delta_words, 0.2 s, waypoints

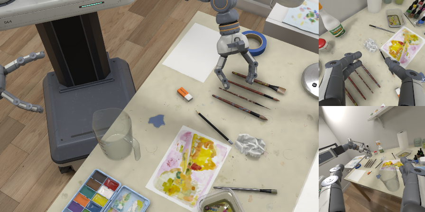R -356 814 636, 99 9 4, 0 37 -93, 126, tips 0 -75 146, 12 74 147, -12 74 147. L 201 960 734, 19 75 -63, -97 5 -24, 53, tips 0 39 146, 12 -31 147, -12 -31 147. Camera 1147, -4 83 56, 100 4 0

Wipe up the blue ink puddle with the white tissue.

R right 0 tipaway 0 L right 15 down 42 near 40 tipnear 3 cw 1 tipright 2 close 9t500497499i500505499m500505499
